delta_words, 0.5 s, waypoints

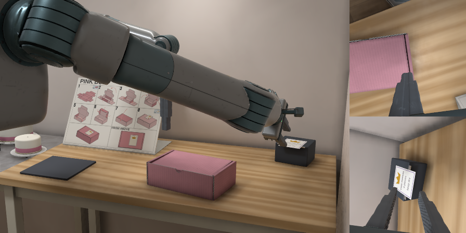R 375 403 1424, 42 59 70, -31 81 -50, 44. L -29 353 1372, 0 100 0, -85 0 52, 0. Base. Camera 529, 0 23 97, 100 0 0

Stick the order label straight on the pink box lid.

R right 33 down 41 away 49 tipaway 0 L left 1 open 1 B500500500
